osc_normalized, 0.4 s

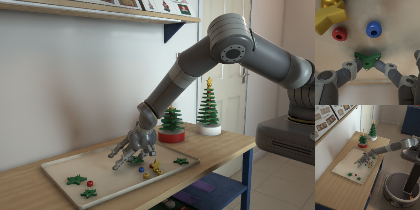R 592 347 46, 55 -10 -83, 18 98 0, 24, tips 0 -22 176, 30 102 173, 0 25 179, -30 103 173. Base. Camera -318 916 482, 78 -59 -20, -60 -80 -1

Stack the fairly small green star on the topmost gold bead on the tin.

[0.089, -0.204, 0.427, 0.001, -0.001, 0.046, 0.88, 0.000, -0.062, 0.031, 0.000, -0.019, 0.003, 0.000, 0.093, 0.050, 0.000, -0.021, 0.013, 0.000, 0.000, 0.000]
